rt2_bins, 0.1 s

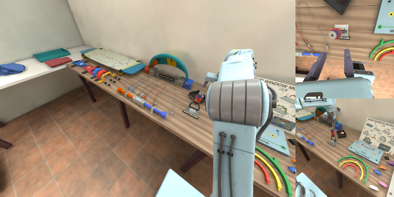R 616 200 1099, 24 11 -97, 22 -97 -6, 50. Base. Camera 5 234 1459, 58 44 -69, 60 -80 0

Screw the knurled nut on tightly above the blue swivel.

0 127 127 129 128 126 132 78 128 128 128
